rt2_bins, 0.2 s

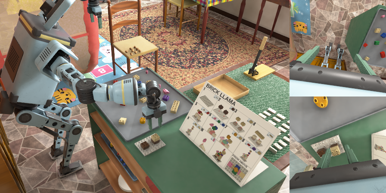R 349 -792 80, -2 -16 -99, 99 -13 1, 43. L 431 17 317, 0 0 -100, 0 -100 0, 110. Base. Camera -224 -1574 1036, 43 66 -62, 84 -55 0

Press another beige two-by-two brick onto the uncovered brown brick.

0 145 152 128 134 126 101 155 128 128 128 128 128 128 0 128 128 128
